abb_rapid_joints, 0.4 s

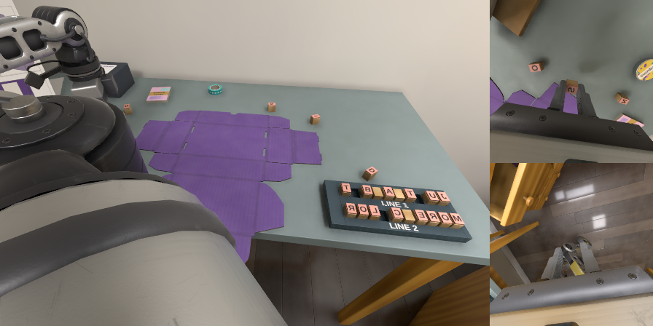R joints 94 97 -80 133 -81 100 -101, 271 -370 113, 0 0 -100, -68 -74 0, 34. L joints 88 134 -89 101 -89 89 131, 87 626 59, 0 0 -100, 27 96 0, 21. Torso joints 311. Base. Head 54 46. Camera 87 66 386, 41 57 -72, 81 -58 0
T_ROB_R: MoveAbsJ [93.6,97.5,-80.1,132.8,-81.1,100.4,-101.3], vmax, fine, tool0;
T_ROB_R: g_MoveTo 33.8;
T_ROB_L: MoveAbsJ [87.9,134.1,-89.3,100.6,-88.6,88.8,131.0], vmax, fine, tool0;
T_ROB_L: g_MoveTo 20.9;
Set_torso [311.4];
Set_base [0.0,0.0,0.0];
Set_head [54.3,45.8];

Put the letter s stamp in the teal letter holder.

T_ROB_R: MoveAbsJ [93.5,97.5,-80.2,132.8,-81.3,100.1,-101.3], vmax, fine, tool0;
T_ROB_L: MoveAbsJ [86.8,131.2,-78.6,113.6,-84.4,97.1,123.4], vmax, fine, tool0;
T_ROB_L: g_MoveTo 0.0;
Set_torso [312.4];
Set_base [0.2,-0.1,0.0];
